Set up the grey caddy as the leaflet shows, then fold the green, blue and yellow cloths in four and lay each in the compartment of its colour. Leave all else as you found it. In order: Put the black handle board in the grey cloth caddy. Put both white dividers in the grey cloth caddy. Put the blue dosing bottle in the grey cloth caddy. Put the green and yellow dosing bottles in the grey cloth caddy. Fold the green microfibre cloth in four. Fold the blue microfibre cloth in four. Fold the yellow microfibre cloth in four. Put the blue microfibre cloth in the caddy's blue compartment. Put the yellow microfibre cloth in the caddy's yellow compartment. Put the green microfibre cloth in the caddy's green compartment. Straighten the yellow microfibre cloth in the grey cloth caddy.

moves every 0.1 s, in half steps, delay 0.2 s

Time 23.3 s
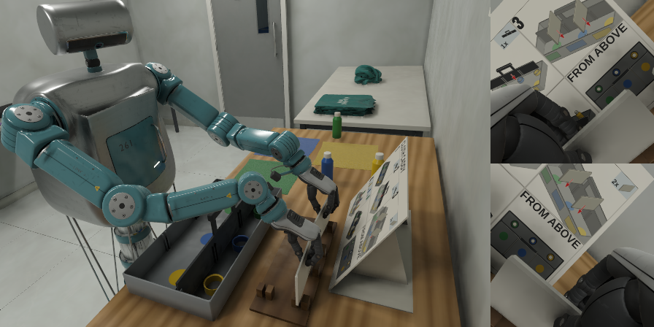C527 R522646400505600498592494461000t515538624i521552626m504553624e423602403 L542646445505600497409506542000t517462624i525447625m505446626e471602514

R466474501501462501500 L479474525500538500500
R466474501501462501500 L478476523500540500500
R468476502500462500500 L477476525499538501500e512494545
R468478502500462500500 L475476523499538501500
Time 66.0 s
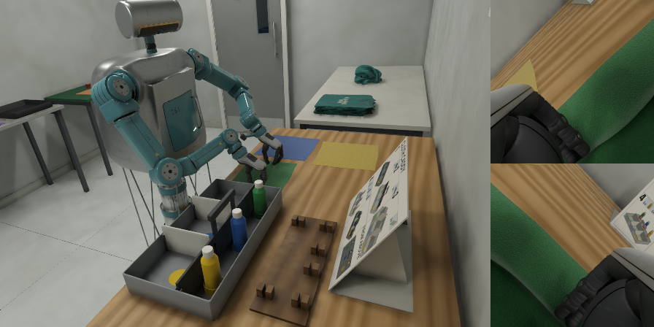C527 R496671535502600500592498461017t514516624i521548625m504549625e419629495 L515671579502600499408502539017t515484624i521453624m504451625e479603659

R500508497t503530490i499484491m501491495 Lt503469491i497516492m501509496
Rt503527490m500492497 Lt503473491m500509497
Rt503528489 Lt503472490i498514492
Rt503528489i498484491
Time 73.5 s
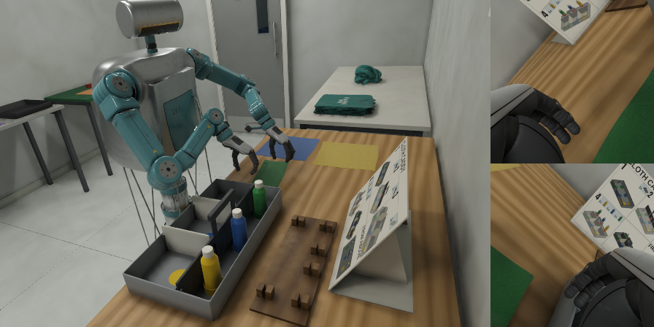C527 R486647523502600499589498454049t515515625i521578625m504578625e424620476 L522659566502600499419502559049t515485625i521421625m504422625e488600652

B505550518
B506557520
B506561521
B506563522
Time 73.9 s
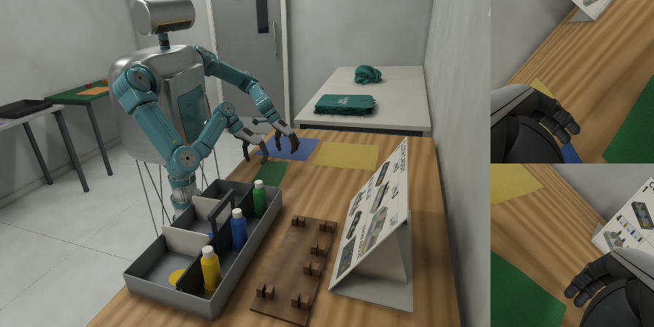C527 R495647541502600499590498457049t515515625i521578625m504578625e436620492 L530659586502600499417502556049t515485625i521421625m504422625e492600671

B506561522
B505557521
B505551518
B504543515
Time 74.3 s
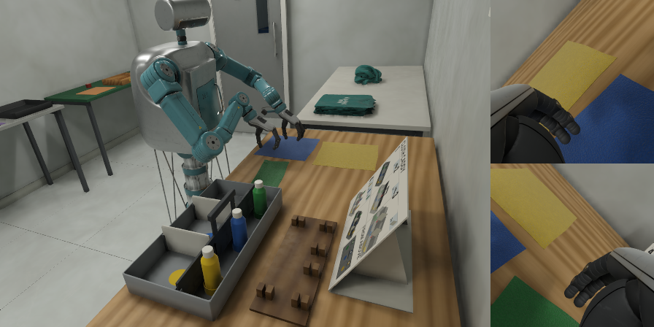C527 R511647577502600499593498464049t515515625i521578625m504578625e453620519 L542659623502600499413502549049t515485625i521421625m504422625e497600701

B503532512
B502520508
B501509503
hold
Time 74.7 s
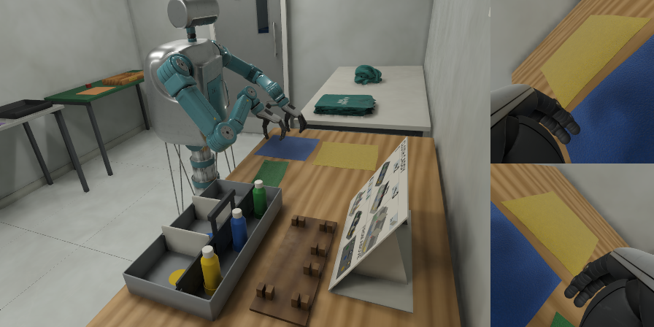C527 R518647597502600499595498468049t515515625i521578625m504578625e464620540 L547659645502600499411502545049t515485625i521421625m504422625e499600723

hold
hold
hold
hold
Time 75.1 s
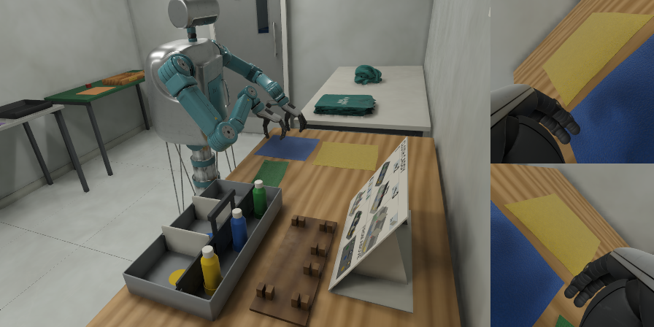C527 R518647598502600499595498469049t515515625i521578625m504578625e465620542 L547659646502600499411502545049t515485625i521421625m504422625e499600726

hold
R507514507500504500500 L499500501
R516530515500510500500 L499500504
R523544522500516500500 L500500506
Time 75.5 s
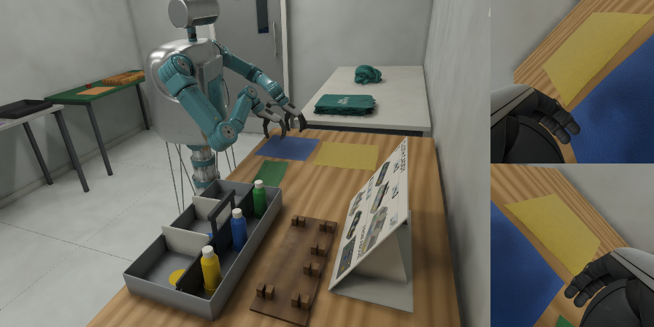C527 R519647598502600499595498468049t515515625i521578625m504578625e465620542 L547659646502600499411502545049t515485625i521421625m504422625e499600726

R526550525500516500500 L499500504
R522544521500514500500 L499500504
R516530515500510500500 L499500504
R507514507
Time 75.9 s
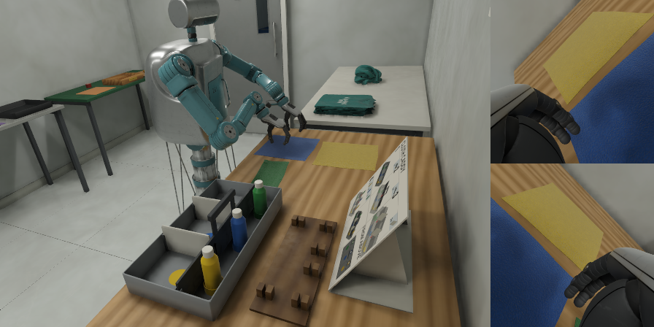C527 R524656603501600499591498458049t515515625i521578625m504578625e466622549 L547659647502600499411502545049t515485625i521421625m504422625e499600727

R501504501 L499500501
hold
R500500500
R500504500 L500504500
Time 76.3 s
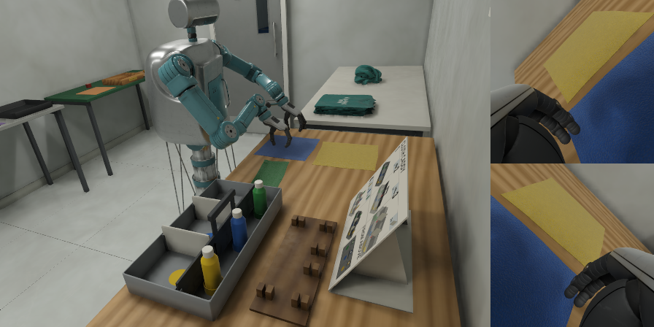C527 R525659604501600499589499455049t515515625i521578625m504578625e466623553 L547659648502600499411502545049t515485625i521421625m504422625e499600727

R500522500501500499500 L501524499
R500542500 L500544497
R500548500e492506500 L499548499
R501540499499502499500e494502500 L500540500499500499500
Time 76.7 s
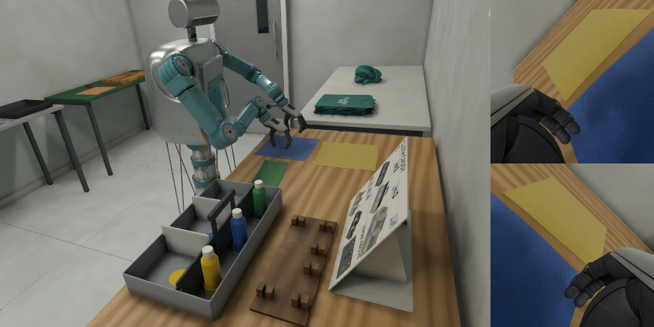C527 R525662604502600500589498455049t515515625i521578625m504578625e465624552 L547663648502600499411502545049t515485625i521421625m504422625e498600727

R501532499e494504500 L500532500
R500526500e493504502 L500526500
R499516501 L500516500
hold
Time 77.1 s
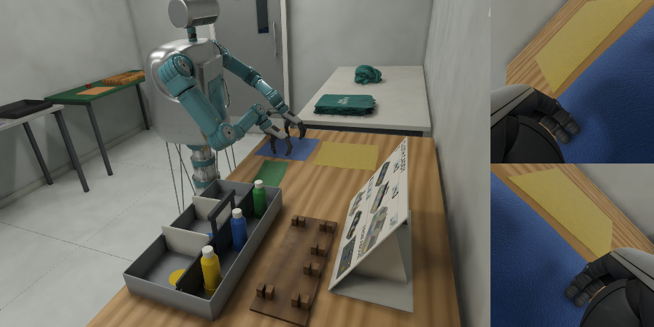C527 R525671604502600499589497455049t515515624i521578625m504578625e464625553 L547671647502600499411503545049t515485625i521421625m504422625e497604725

Lt501499500
Rt501500500
Rt501502500i500497500m500497500 Lt501497500i500503500m500503500
Rt501504500i500495500m500495500 Lt501495500i500505500m500505500
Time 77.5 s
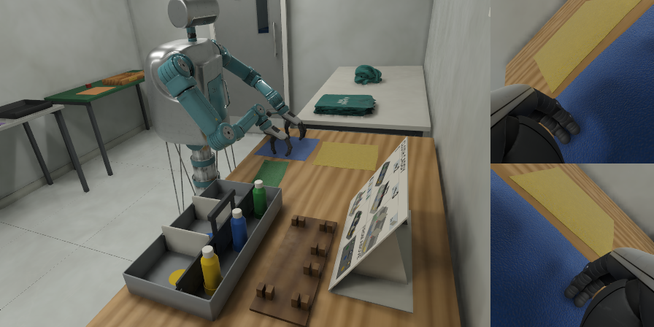C527 R525671604502600500589498455048t514515624i521578625m504578625e463625553 L547671647502600499411502545049t514486624i521421625m504422625e497604724

Li500505500m500505500
Rt501504500i500495500m500495500 Li500505500m500505500
Ri500495500m500495500 Lt501495500i500505500m500505500
R500510497499500499500t501504500i500495500m500495500 Li500505500m500505500
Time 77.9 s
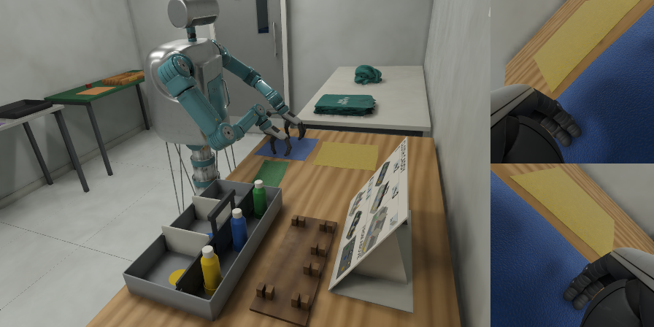C527 R525671604502600500589498455043t514516624i521574625m504574625e463625553 L547671647502600499411502545044t514485624i521426625m504426625e497604724

Rt501505500i500495500m500495500 Lt501500500i500505500m500505500
Rt501500500i500495500m500495500 Li500505500m500505500
Ri500495500m500495500 Li500505500m500505500
Ri500495500m500495500 Li500506500m500505500
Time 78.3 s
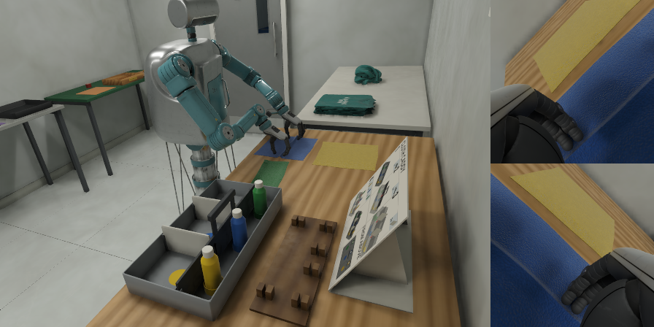C527 R525671604502600500589498455036t514517624i521567625m504567625e463625553 L547671647502600499411502545038t514485624i521432626m504433625e497604724

Ri500495500m500495500 Li500506500m500505500
Ri500495500m500495500 Li500506500m500505500
Ri500495500m500495500 Li500506500m500505500
R500510497i500495500m500495500 Li500506500m500505500
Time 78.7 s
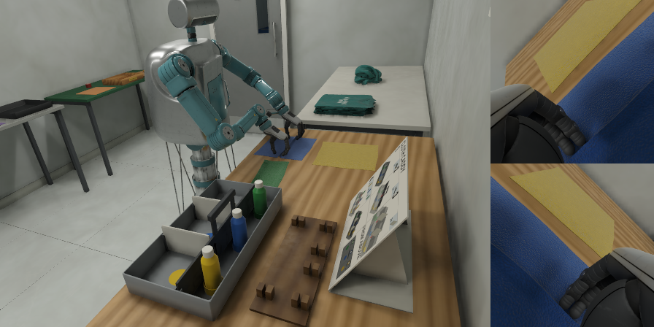C527 R525671604502600500589498455031t514516624i521561625m504561625e463625553 L547671647502600499411502545032t515486624i521439626m504439625e497604724

Ri500495500m500495500 Li500507500m500505500
Ri500495500m500495500 Li500507499m500505500
Ri500494500m500495500 Li500507499m500505500
Ri500494500m500495500 Li500506498m500505500
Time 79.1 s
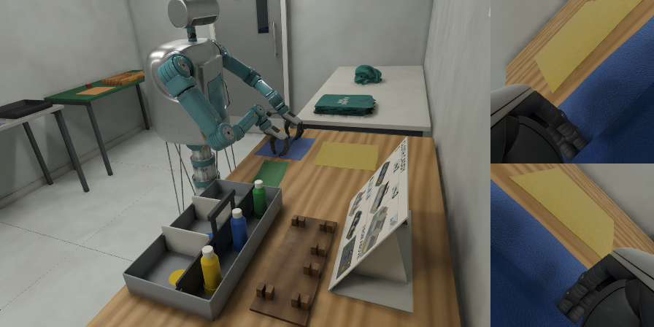C527 R525671604502600500589498455026t514516624i521556626m504556625e463625553 L547671647502600499411503545027t515486624i521445626m504444626e497604724

Ri500494499m500495500 Lm500505500
Rm500495500 Lt501490500i499503499m500501499
Rt501515498i499493497m500498498 Lt502478497i499509497m500504498
Rt502527495i498487494m500495496 Lt503466492i498516492m501507495
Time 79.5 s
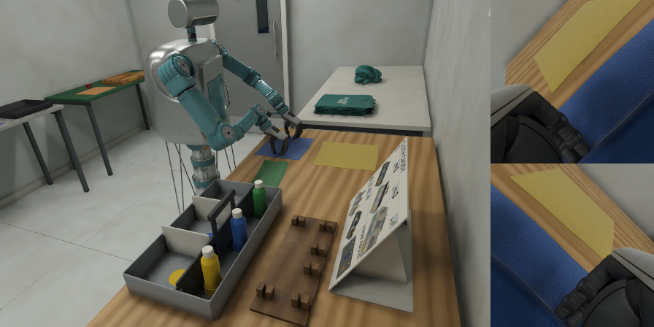C527 R525671604502600500589498455018t514516624i521548625m504549625e463625553 L547671647502600499411502545018t515485624i521453624m504452625e497604724

Rt504536490i497482490m500493495 Lt503467490i497517491m501510495
Rm501493497 Lt503472490m501509496
Rt503527491m501492497 Lt503472490
Rt503528491 Lt503471490
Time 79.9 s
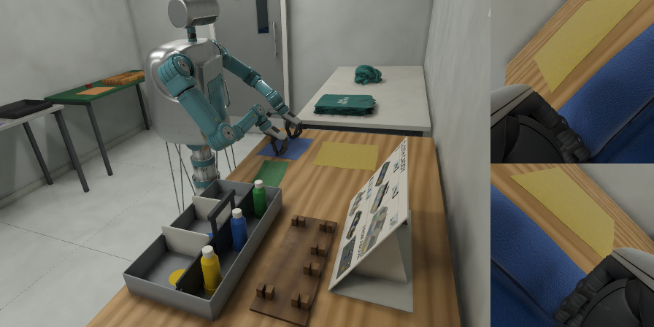C527 R525671604502600500589498455000t515529623i521542622m504544622e463625553 L547671647502600499411502545000t515472623i520459622m505457622e497604724

Lt503470489
Rt503528490 Lm501505498
Lt503470489
R503502497 L501504501
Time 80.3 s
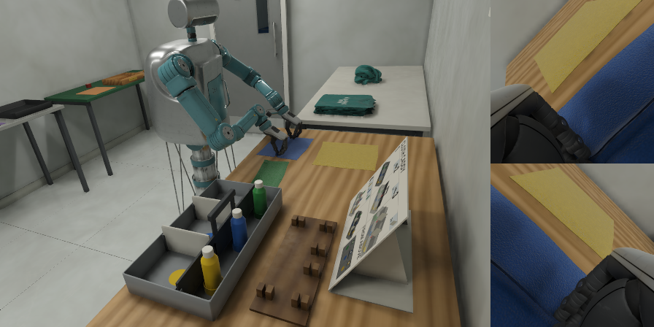C527 R525671604502600499589498455000t515530623i521543623m505545624e463625553 L547671647502600499411503545000t516471623i521458623m504458622e497604724

R513482493 L510484496m500506496
R527454487 L524456490
R538424481 L538424481
R547408473e544466486 L548410476
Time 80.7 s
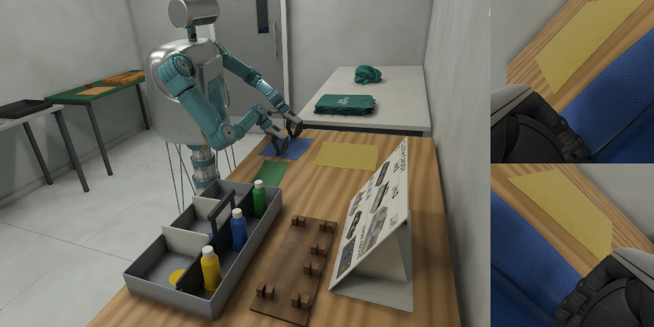C527 R527668603502600499589498455000t516530623i521544623m505544624e464625553 L549668647502600499411502545000t516470624i521457623m505458623e497604724

R561412467e549460483 L563412469
R574424463e548458488 L574424463
R584440458e545458490 L584438458
R589450455e542456493 L591450457
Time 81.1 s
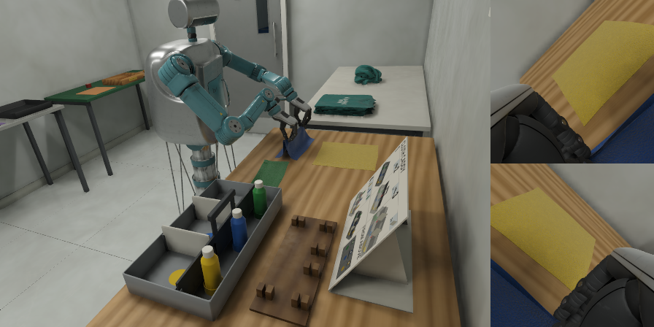C527 R538650597502600499589497455000t516530623i521544623m505544624e472618550 L560650641502600499411502545000t516470624i521457623m505457623e505598720

R589458455e540454496 L592458455
R582462457 L585462457
R566470466 L564472467
R543480478 L543482478
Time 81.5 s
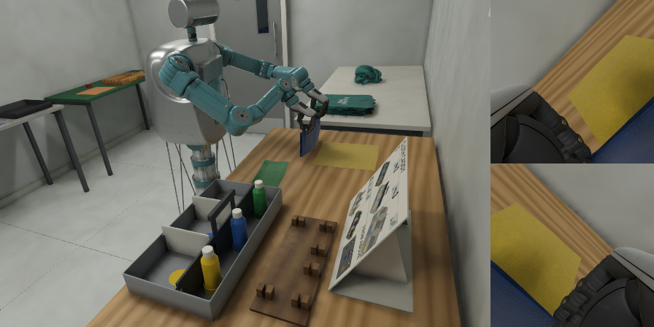C527 R557640588502600499589498455000t516530623i521544623m505544624e482608549 L579640631502600499411502545000t516470624i521457623m505457623e516593706

R521492490 L522490491
R506498497
hold
hold
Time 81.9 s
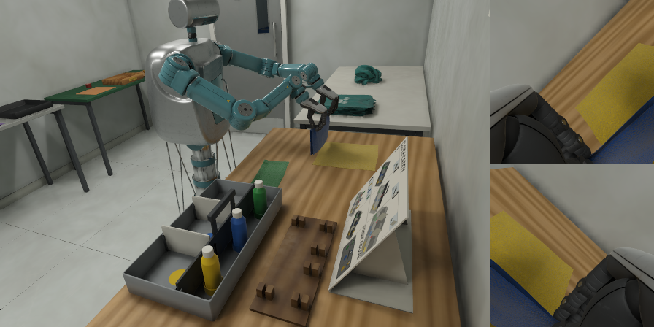C527 R565636584502600499589498455000t516530623i521544623m505544624e486603549 L587636627502600499411502545000t516470624i521457623m505457623e520590697

hold
hold
R499502499
R500502497
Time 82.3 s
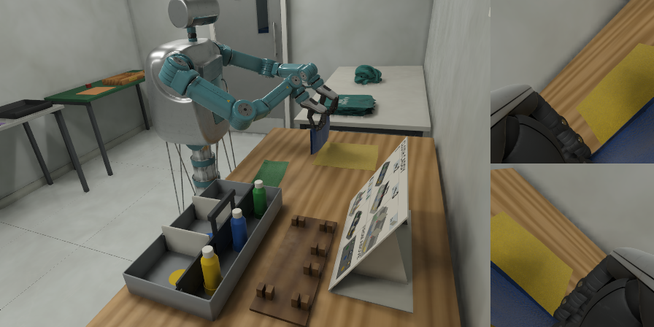C527 R565636584502600499589497455000t516530623i521544623m505544624e486603549 L587636627502600499411503545000t516470624i521457623m505457623e520590697

hold
hold
hold
hold
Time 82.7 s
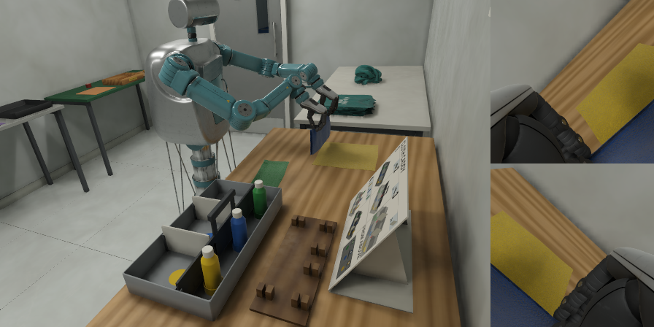C527 R565636583502600499589497455000t516530623i521544623m505544624e486603549 L587636627502600499411503545000t516470624i521457623m505457623e520590697

hold
hold
R485514507 L485514507
R468530516 L468528516
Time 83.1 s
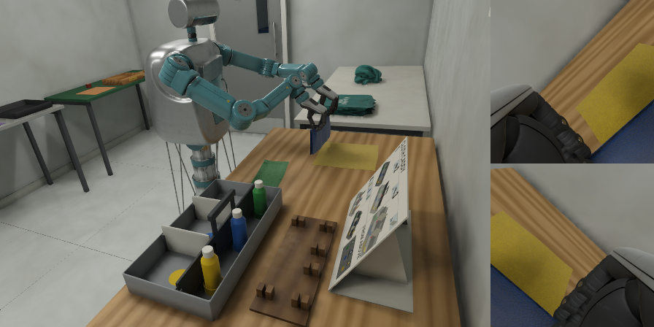C527 R565636583502600499589497455000t516530623i521544623m505544624e486603549 L587636627502600499411503545000t516470624i521457623m505457623e520590697

R447540527498500496500 L447540527497500497500e474522553
R432544534496500490500 L433544536494500492500e464526570
R420546540493500487500 L422546542494500486500
R419544542493500485500 L418544540493500485500i497516491
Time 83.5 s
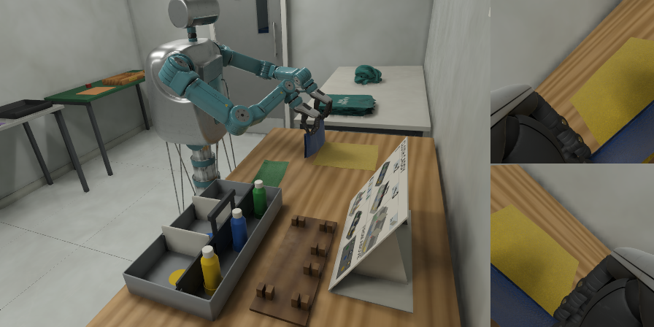C527 R557643587505600498589495455000t516530623i521544623m505544624e482608549 L579643631504600498411505545000t516470624i521457623m505457623e517593703

R419544542491500483500e456538502 L418544540493500485500
R420548540493500485500e459534508 L420548540493500485500
R426556537493500487500e458534512 L426556537491500486500
R432562534493500487500e458534518 L432562534493500487500
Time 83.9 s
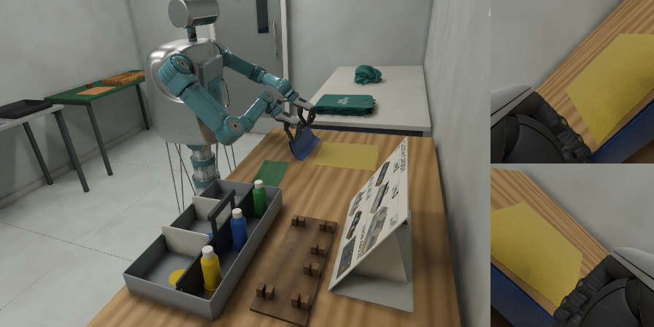C527 R540652596517598492588482455000t516530623i521544623m505544624e472618549 L562652640516598492412518544000t516470624i521457623m505457623e505600720

R439562533494500489500e461530521 L437562531494500489500
R444558530496500490500e464526521 L443558528496500490500
R455544524 L457544522
R469528515 L469526515
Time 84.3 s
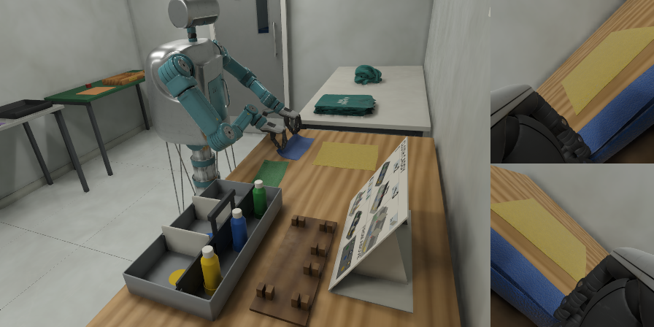C527 R526665603526596488585472456000t516530623i521544623m505544624e463625552 L548665647525596487414528543000t516470624i521456623m505457623e490606729

R485514507 L485512507
hold
L500502500
hold
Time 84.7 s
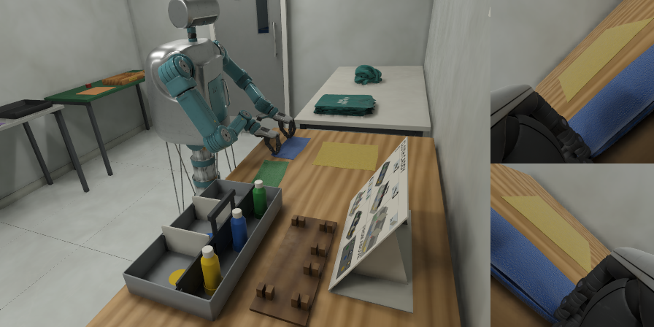C527 R521670606527595487585470457000t516531623i521544623m505544624e459628555 L542670650526596487414530542000t516470624i521456623m505457623e484608732

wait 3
L500502500
hold
hold
Rt502524491i498487493m500496497 Lt502475490i498512493m500503497
Rt501509497i500506501m499511501 Lt500490497i500494501m499488502
Rt500491501i501526503m499528504 Lt499508501i501472504m499468505
R500500500t499484501i500531502m499528502 L501500499t499516501i500466503m499468503
Rt499481502i500523501m499518500 Lt499519502i500474500m500479500
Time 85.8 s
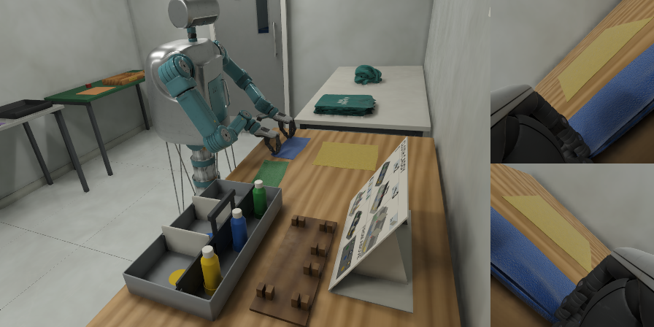C527 R520670606527595487585470457000t516531623i521545624m506547624e459628555 L542670650526596487414529543000t516468623i521454624m505454623e484608732

Rt499482501i500513499m499511498 Lt499516501m500491498
Rt499484501m499506499 Lt500515500i500497499
Rt500484501 Lt500514500
Rt500485501 Lt500514500
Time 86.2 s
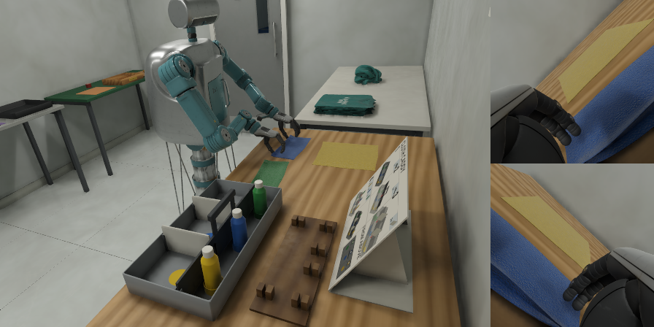C527 R521669606527595487585470457037t515523623i521575626m504574625e459628555 L543669649526596486414529543040t515477624i521422626m504423626e484608732

Rt500485500 Lt500513501
R497500500500500503500t500485500 L499496501501500501500t500513501
R497484500502500507500 L500474503506500508500
R507462496505498513500t499489501 L516452498509506514500
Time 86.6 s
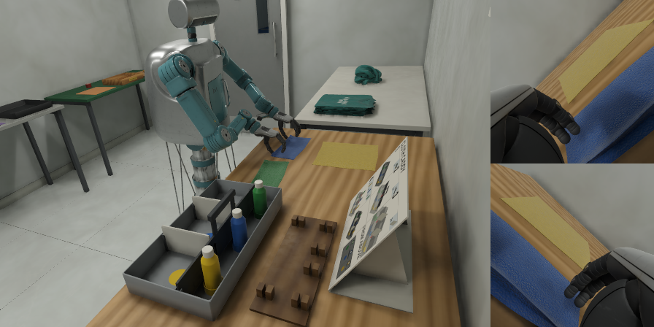C527 R521669606527595487585470456045t515518623i521578625m504578625e459627555 L543669649526596486414529543047t515483623i521422625m504422625e484608732

R521440484509498517500t500502501 L537438491510516518500t500496500
R535436472510498518500t500509500e535474475 L553440485512524517500t500492500
R546442464508496518500t500510500 L565448481510528515500t500491500
R551450461506496517500 L567456481509530514500
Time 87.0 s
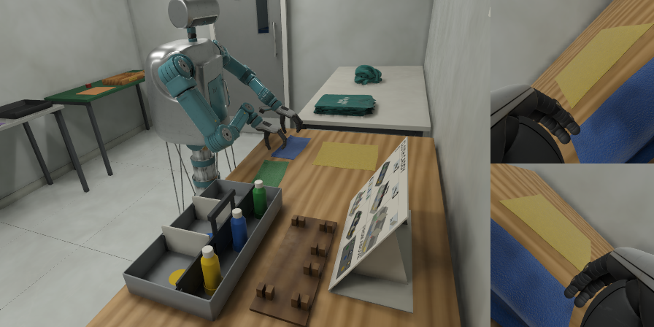C527 R522662605519598491588479456059t515505624i521578625m504578625e461626553 L546660649517598491415519548057t515494624i521422625m504422625e491602732

R549456463506496514500t500503500 L563460483507528513500
R539464471506496511500 L552466486507524510500
R526474478504498507500 L538474489504518507500
R517484485502500504500 L522484494502512504500
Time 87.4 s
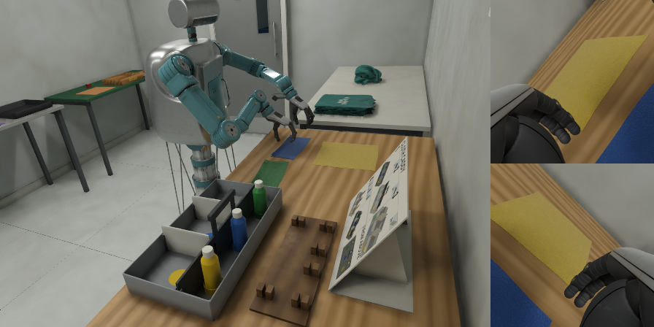C527 R531651597506600497590493458049t515514624i521578625m504578625e469620548 L559651646505600496425507566049t515485624i521422625m504422625e505591727

R508494494501500501500 L508494497
hold
hold
hold
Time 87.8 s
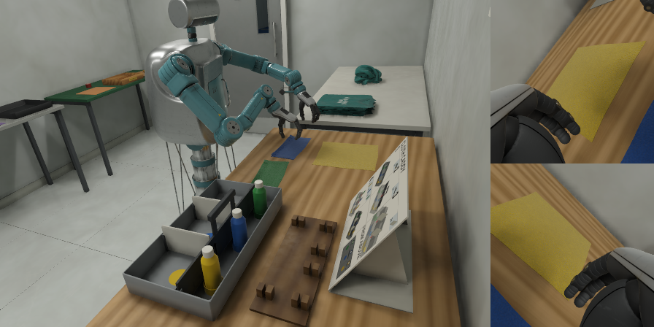C527 R536647594502600499591498459049t515515624i521578625m504578625e471618546 L565647644502600498432503573048t515485624i521422625m504422625e509588723

B504500500
B516501500
B531503500
B544505500
